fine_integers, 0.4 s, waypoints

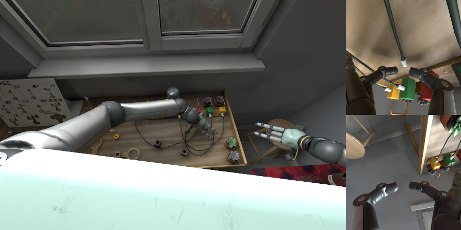R 429 -463 936, 62 12 -77, -3 99 13, 21, tips 0 -20 129, 23 102 129, 0 19 130, -23 103 129. L 496 -125 786, 27 -36 -89, 68 73 -9, 22, tips 0 21 129, 23 -103 129, 0 -19 131, -23 -103 129. Base. Camera 119 5 1555, 48 6 -87, 12 -99 0
42931,-46276,93642,176,24607,1726,2131,0,-2022,12863,2303,10226,12909,0,1879,13026,-2303,10272,12895,49596,-12541,78622,9719,25446,-3463,2157,0,2053,12880,2303,-10256,12906,0,-1874,13076,-2303,-10267,12899,0,0,0

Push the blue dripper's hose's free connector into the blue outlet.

42946,-46301,93627,176,24606,1727,2131,0,-2002,12854,2303,10233,12900,0,1868,13033,-2303,10273,12918,49734,-12888,76215,10028,25371,-3544,2120,0,2062,12856,2303,-10249,12913,0,-1864,13083,-2303,-10260,12906,1,-12,-1
